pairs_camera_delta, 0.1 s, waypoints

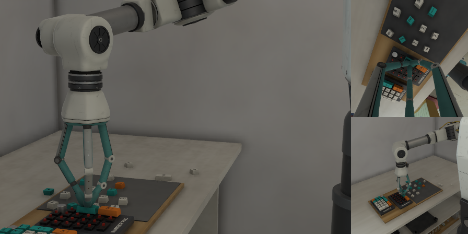R -160 151 1008, -2 98 19, 96 7 -28, 0, tips 0 -5 199, 4 2 199, -4 3 199. Base. Camera 399, 1 -98 -20

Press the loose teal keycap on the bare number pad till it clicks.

rotation rx=+0.3 ry=+0.3 rz=-0.1 grip=+16 thumb thumb_x=+0 thumb_y=+14 thumb_z=-5 index index_x=-20 index_y=-11 index_z=-8 middle middle_x=+18 middle_y=-11 middle_z=-8 | base forward=+0 left=-1 turn_left=+0.0
